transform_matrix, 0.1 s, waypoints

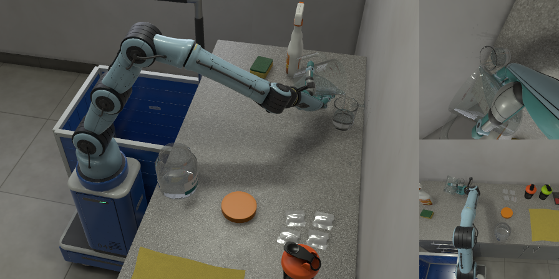R 32 780 1048, -98 18 5, 6 57 -82, 114, tips 17 -15 146, 24 127 147, 4 115 149, -16 114 145, -33 114 127. Camera 1440 775 2123, -69 -19 -70, -24 97 -3
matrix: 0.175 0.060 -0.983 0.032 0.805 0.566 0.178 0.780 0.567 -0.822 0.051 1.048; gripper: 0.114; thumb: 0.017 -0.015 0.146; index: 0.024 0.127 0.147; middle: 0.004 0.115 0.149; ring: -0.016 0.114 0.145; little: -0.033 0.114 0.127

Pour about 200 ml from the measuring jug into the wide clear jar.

matrix: 0.148 0.096 -0.984 0.030 0.755 0.632 0.175 0.777 0.639 -0.769 0.021 1.045; gripper: 0.103; thumb: 0.021 0.022 0.152; index: 0.023 0.106 0.152; middle: 0.006 0.105 0.148; ring: -0.016 0.113 0.145
